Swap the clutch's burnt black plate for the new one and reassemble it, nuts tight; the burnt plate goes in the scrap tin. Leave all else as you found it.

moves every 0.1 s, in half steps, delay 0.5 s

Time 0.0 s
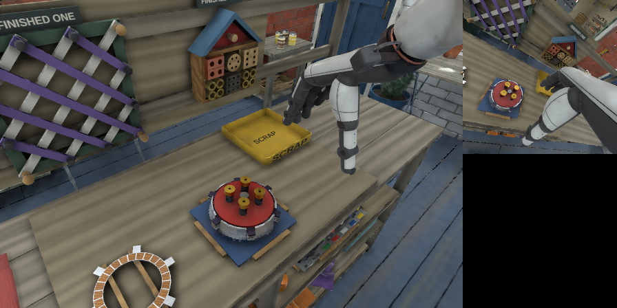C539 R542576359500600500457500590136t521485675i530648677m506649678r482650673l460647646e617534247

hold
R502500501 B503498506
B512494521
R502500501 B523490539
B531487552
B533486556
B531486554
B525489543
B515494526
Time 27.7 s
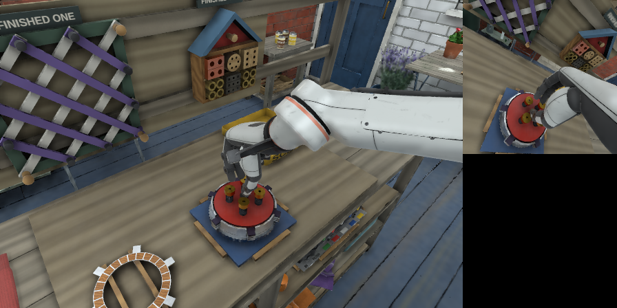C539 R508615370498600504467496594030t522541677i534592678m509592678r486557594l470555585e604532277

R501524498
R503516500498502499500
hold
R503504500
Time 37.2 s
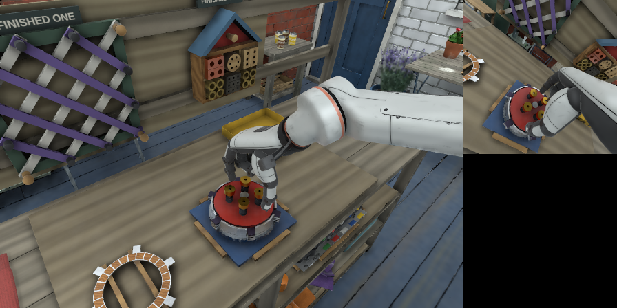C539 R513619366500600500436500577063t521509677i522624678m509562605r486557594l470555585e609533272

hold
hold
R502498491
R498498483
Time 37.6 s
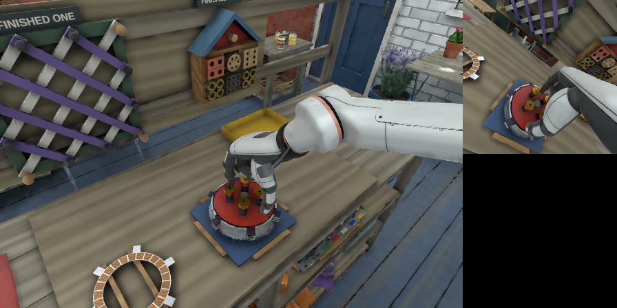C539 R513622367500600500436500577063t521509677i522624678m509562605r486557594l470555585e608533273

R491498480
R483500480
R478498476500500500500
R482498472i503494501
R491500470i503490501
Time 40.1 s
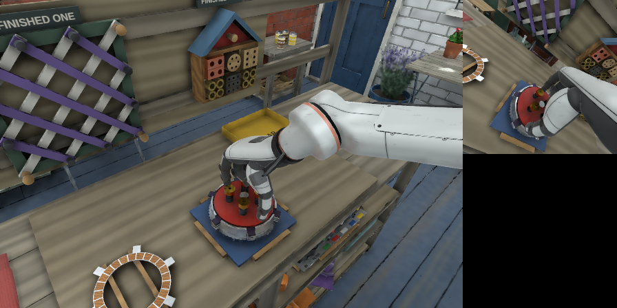C539 R510621361500600500438500578068t521508677i520634677m509562605r486557594l470555585e610533272

R535500508i496484501
R535500521i494490500
R528502529i494499499
R511500527i496504499
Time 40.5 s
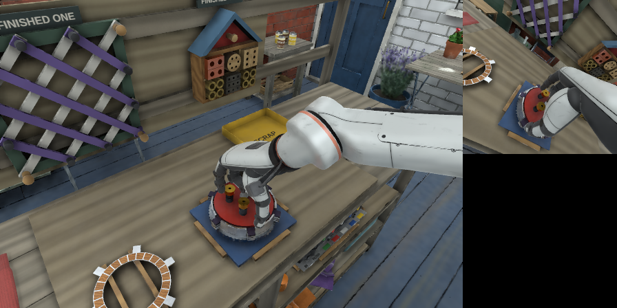C539 R510621357500600501436500577069t521508677i525634677m509562605r486557594l470555585e613533270

R500500526i498506500
R490500518i500507500
R481498510i501508500
R477498499i502507500
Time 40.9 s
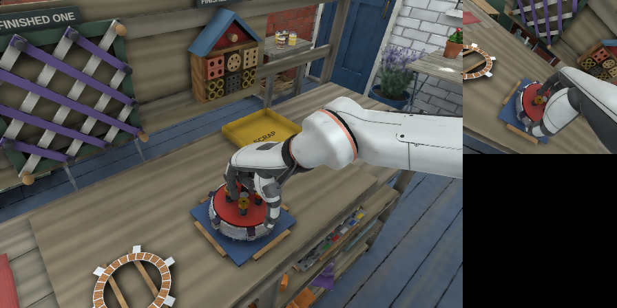C539 R516621358500600500436500577058t521508677i523614678m509562605r486557594l470555585e614534268

R472498490
R474498478i504504500
R480500471i504498501
R491500470i504493501
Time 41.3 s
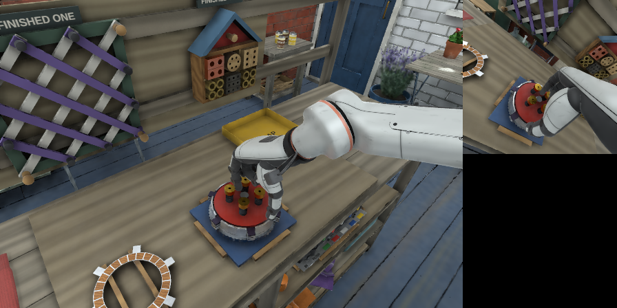C539 R515621363500600500437500578061t521508677i520620678m509562605r486557594l470555585e611533271

R503500471i502490501
R515500479i501488501
R524500486i499487501
R533500498i499486501
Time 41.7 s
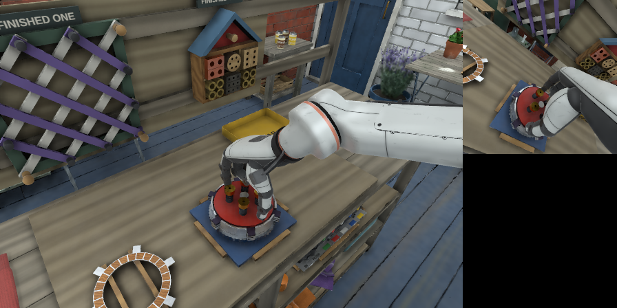C539 R510621362500600500438500578068t521508677i520633677m509562605r486557594l470555585e610533272

R536500509i496487501
R535500521i494493500
R527502527i494501500
R511500527i496505499
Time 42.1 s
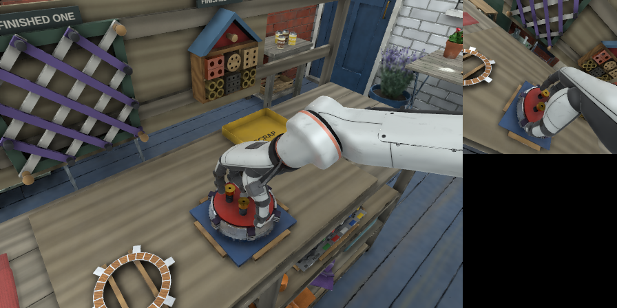C539 R510621357500600501436500577067t521508677i526632678m509562605r486557594l470555585e613533270

R500500526i498507499
R489500517i500507500
R483500512i501508500
R488498505i501506500
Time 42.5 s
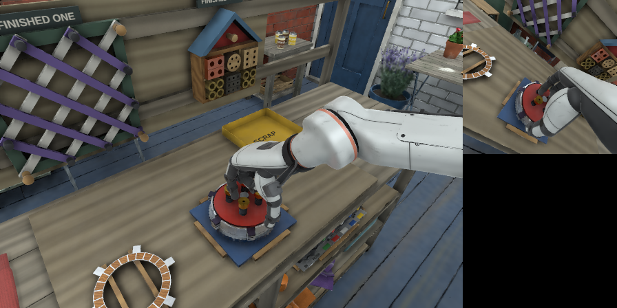C539 R516621358500600500436500577058t521508677i523614679m509562605r486557594l470555585e614534268

Ri502506500
R498498496i502504500
hold
hold
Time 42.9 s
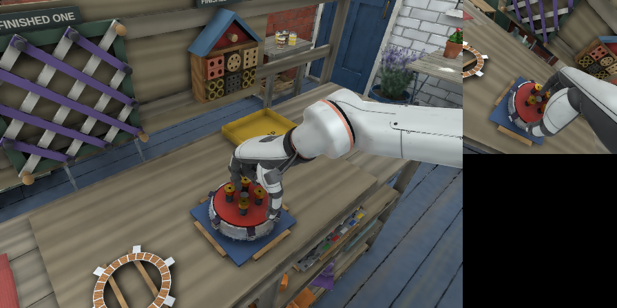C539 R515621363500600500437500578061t521508677i520620678m509562605r486557594l470555585e612533270

Ri502500500
Ri502499500
hold
Ri502498500
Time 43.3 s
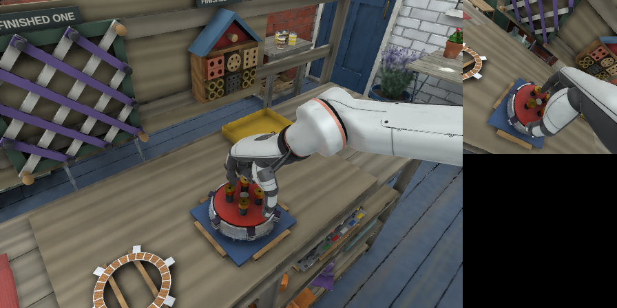C539 R514621364501600500437500578064t521508677i520626678m509562605r486557594l470555585e610533271

R494498495
R484498492i502498500
R477498484i502497500
R476498475i503495501
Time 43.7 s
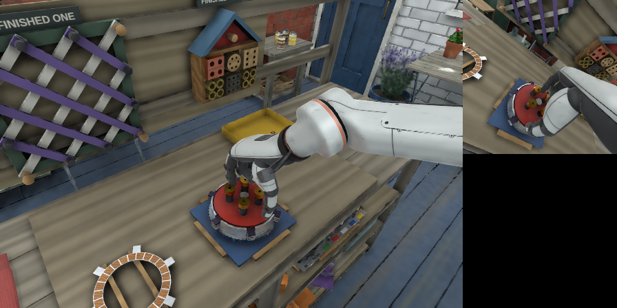C539 R514621364500600500438500578065t521508677i521627678m509562605r486557594l470555585e610533271

R484498469i503492501
R497500469i503488502
R510500472i501486501
R521500481i500485501
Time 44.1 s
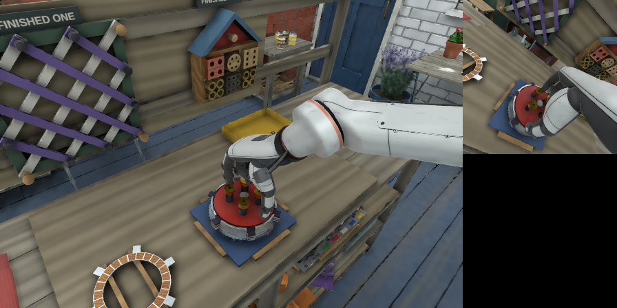C539 R512621363501600500438500578066t521508677i520629677m509562605r486557594l470555585e610533272

R529500490i499486501
R532500503
R533500514i497495500
R528500523i497502500
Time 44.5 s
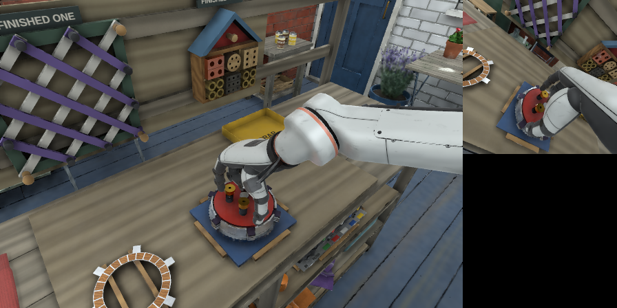C539 R509621358500600501437500578067t521508677i524631678m509562605r486557594l470555585e611533272

R520498527i496506500
R508500528i495509499
R496500523i495510499
R484500516i497511499
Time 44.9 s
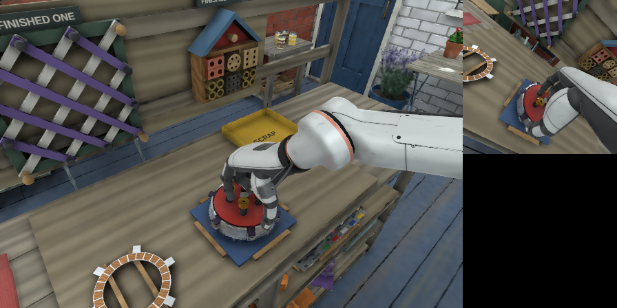C539 R514621357500600500436500577059t521508677i525614679m509562605r486557594l470555585e615534268

R478500508i499510499
R474500497
R475498487i502503500
R479498478
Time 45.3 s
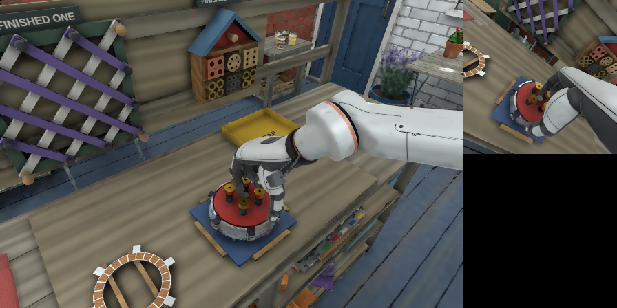C539 R516621362500600500437500577060t521508677i521617678m509562605r486557594l470555585e613533268

R482498478i504496501
R483498486i505492501
R488494493i504490502
R498484496i502491501
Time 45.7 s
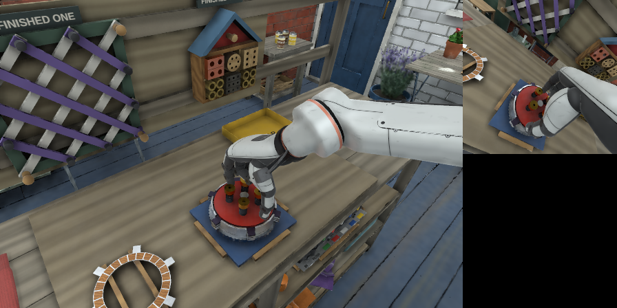C539 R511621363501600500437500578067t521508677i517631677m509562605r486557594l470555585e610533272

R515476497i501494501
R536476494i500496500
R553484489i499497500
R560494487i499500500
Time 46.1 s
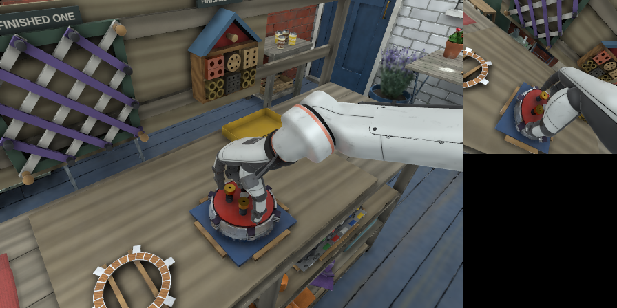C539 R507620360501600500437500578066t521508677i522629677m509562605r486557594l470555585e609533273

R553506489i499502500
R532520493i499503500
R515526497
R506522499
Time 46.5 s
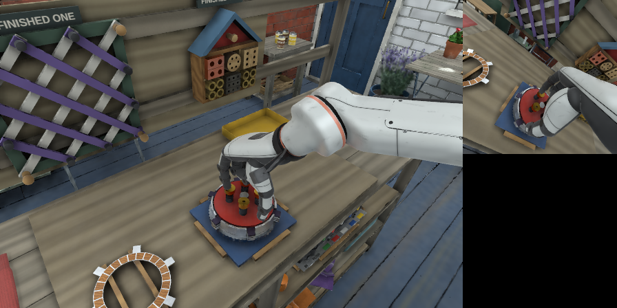C539 R513616358500600500437500578062t521508677i523622678m509562605r486557594l470555585e614534268

R504516501
hold
hold
R500500500
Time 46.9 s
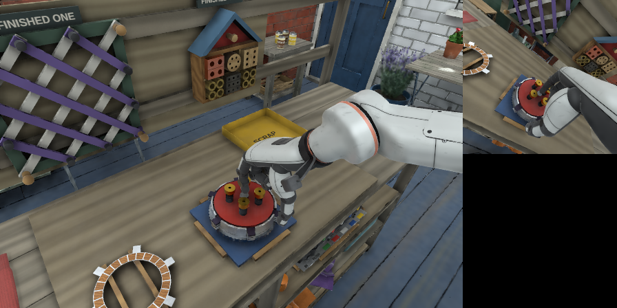C539 R521619357500600500437500578063t521508677i521624678m509562605r486557594l470555585e618535263

hold
hold
hold
hold
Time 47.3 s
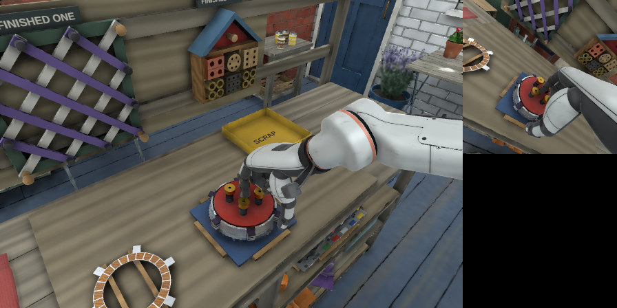C539 R521622357500600500437500578063t521508677i521624678m509562605r486557594l470555585e618535264

hold
hold
R500500500
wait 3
R500498490
R498498483
R491498480
R483500480
R479500478
R480500473i503494501
R490500471i504490501
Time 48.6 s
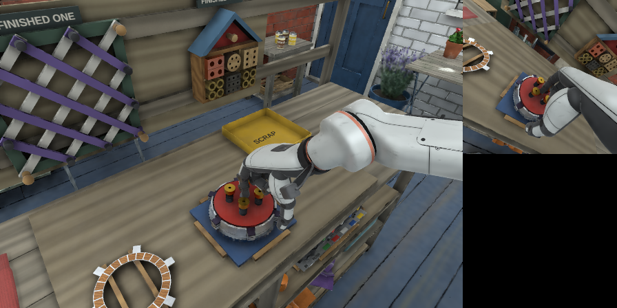C539 R521622356500600500437500578063t521508677i521624678m509562605r486557594l470555585e618535264

R503500471i503487501
R516500477i502485501
R524500486i499485501
R531500500i498486500
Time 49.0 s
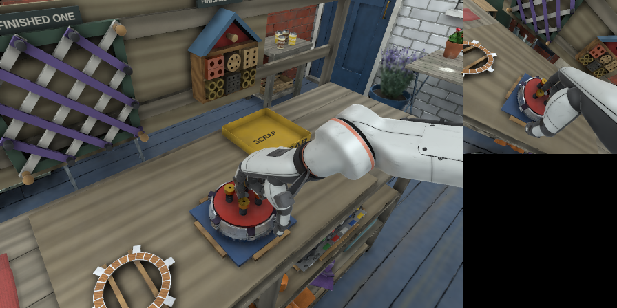C539 R518621352500600501438500578068t521508677i519633677m509562605r486557594l470555585e620535265

R535500511i498492500
R533502523
R521502528i496504500
R508500528i496507500
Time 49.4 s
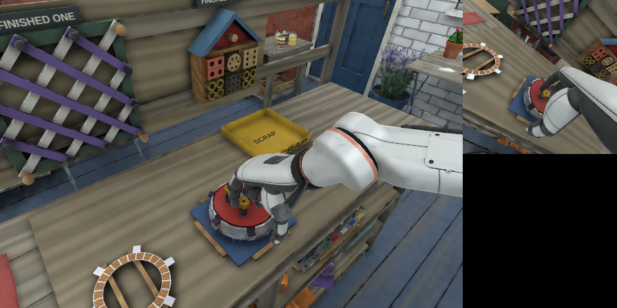C539 R518621346500600501436500577065t521508677i525627678m509562605r486557594l470555585e624536262

R498500524i496509500
R489500519i498510499
R480500512500500500500i499511499
R473498501i501509499
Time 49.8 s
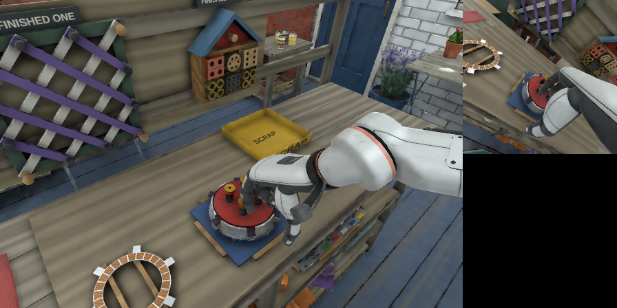C539 R524621349500600500436500577058t521508677i524614678m509562605r486557594l470555585e624537259

R472498493i502507500
R474498481
R480498473i504498501
R490500471i504494501
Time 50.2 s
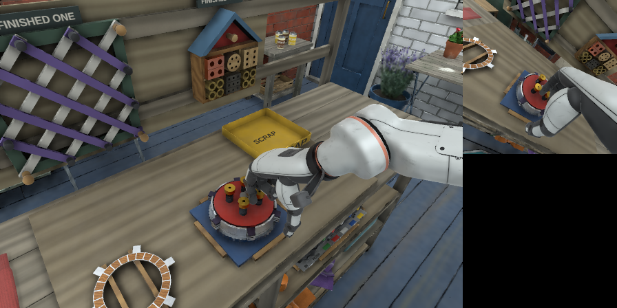C539 R524621353500600500437500578061t521508677i519619678m509562605r486557594l470555585e621536261

R503500474i503491501
R515500479i502488501
R523500485i500486501
R531500497i499484501
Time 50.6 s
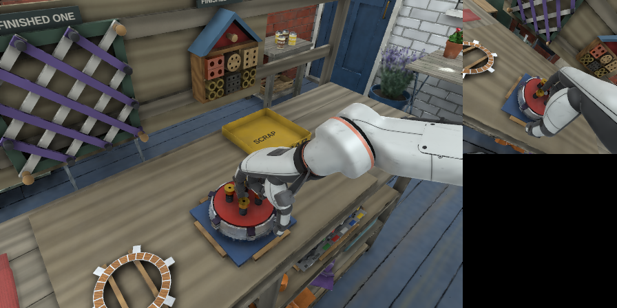C539 R518621352500600500437500578068t521508677i518633677m509562605r486557594l470555585e620535264

R535500508i498485501
R533500523i495491500
R527502530i495499500
R510500529i495504500
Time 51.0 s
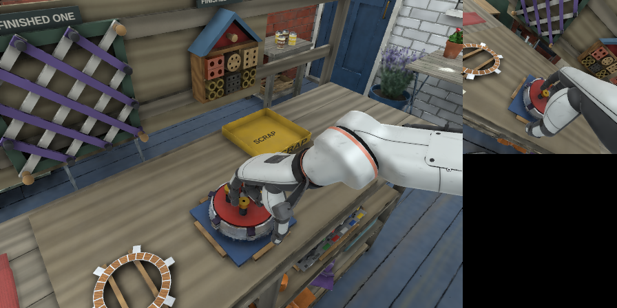C539 R518621347500600500436500577069t521508677i526634677m509562605r486557594l470555585e624536262

R500500526i495507500
R488500521i496510500
R480500512i498508499
R474500500i500509499
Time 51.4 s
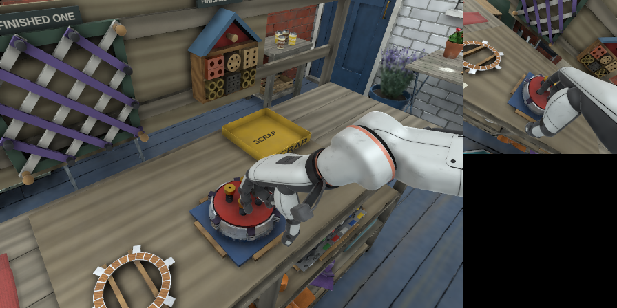C539 R524621348499600500436500577058t521508677i524614678m509562605r486557594l470555585e624537259

R474500491i501507499
R474498481i502504500
R480498473i504499501
R491500470i505495501
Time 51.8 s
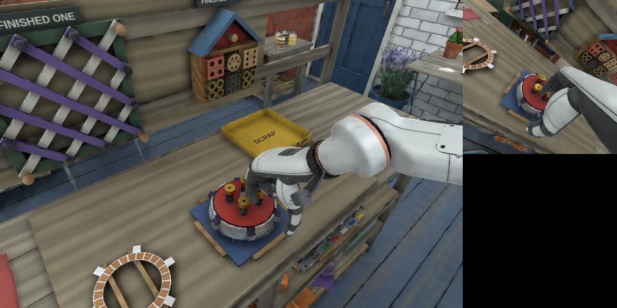C539 R523621353500600500437500577060t521508677i519618678m509562605r486557594l470555585e621536261

R503500471i505491502
R514500477i503487502
R524500486i501485502
R531502497i499484501
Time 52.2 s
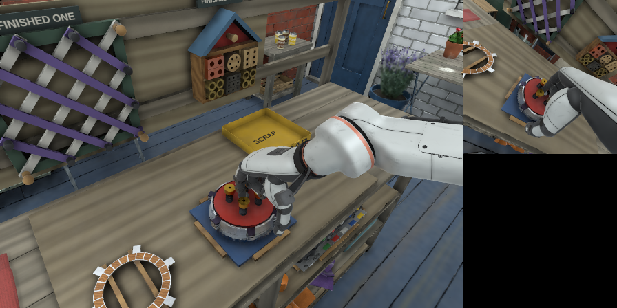C539 R518621352500600500437500578068t521508677i517633677m509562605r486557594l470555585e620535265

R535502508i498485500
R533502523i496490500
R527502530i495498500
R511500527i496504500
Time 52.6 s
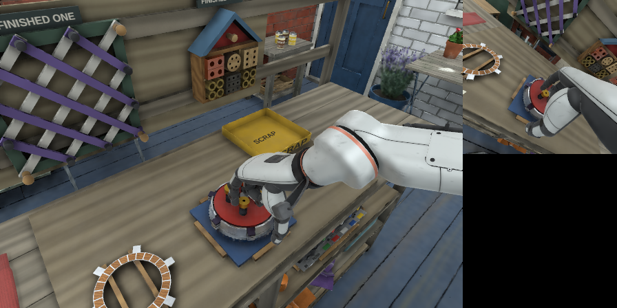C539 R518621347500600500436500577068t521508677i525634678m509562605r486557594l470555585e624536262

R500500526i495508499
R489500519i496510499
R483500512i497510499
R485500506i499510500
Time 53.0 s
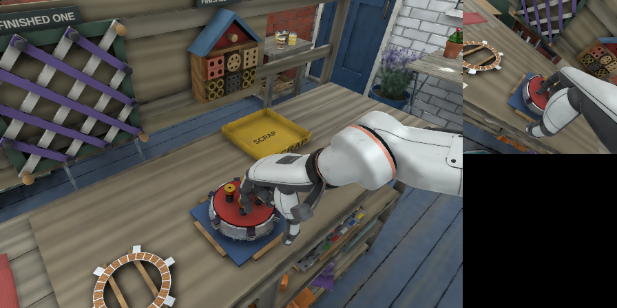C539 R524621349499600500436500577058t521508677i525613678m509562605r486557594l470555585e624537259

Ri501509500
hold
Ri503503500
R498498499i503500500
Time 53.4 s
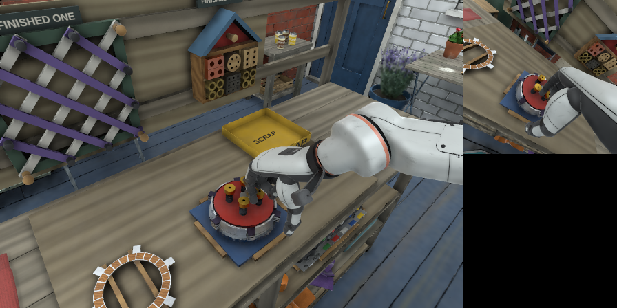C539 R523621353500600500437500578060t521508677i519618678m509562605r486557594l470555585e621536262

R489498494
R479500488i503497501
R477500481i503496501
R482500475i503493501
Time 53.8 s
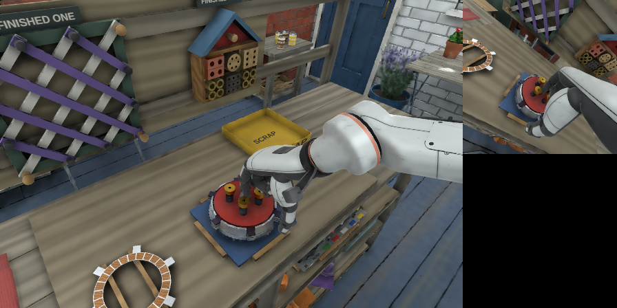C539 R522621354500600500437500578065t521508677i519628678m509562605r486557594l470555585e620535262

R493500471i502491501
R505500473i501489501
R515500479i500487501
R524500486i499485501
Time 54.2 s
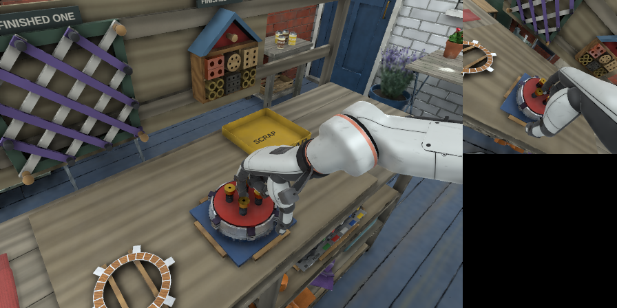C539 R519621353500600500437500578067t521508677i520632677m509562605r486557594l470555585e620535264

R533500498i498486501
R535502511i497490500
R530502523
R521500528i496503499
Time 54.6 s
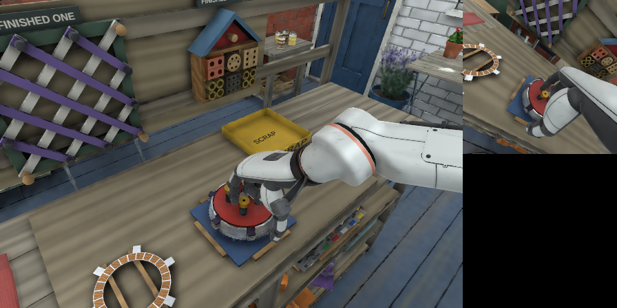C539 R517621348500600500437500577067t521508677i524632678m509562605r486557594l470555585e623536263

R511500527i496506499
R501500527i496509499
R489500519i498510500
R481500510i500509500
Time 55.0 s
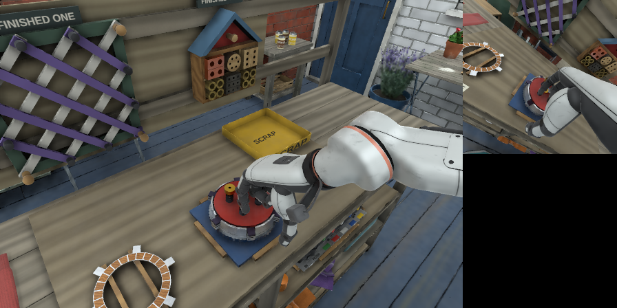C539 R522621347500600500436500577059t521508677i524614679m509562605r486557594l470555585e625537259

R474500500i501507500
R474498491i502505500
R474498481
R479500475i504498501
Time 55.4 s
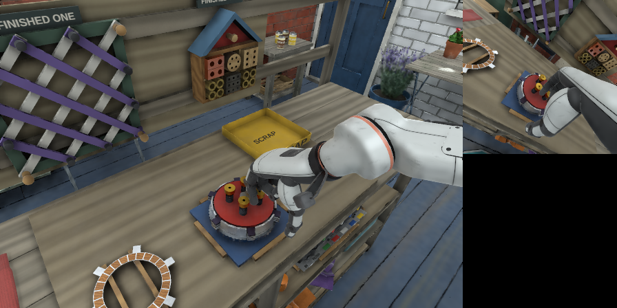C539 R524621352500600500437500577060t521508677i520617678m509562605r486557594l470555585e622536260

R483500480i503494501
R487498494i502491501
R495486503i501492501
R508474509i500495500
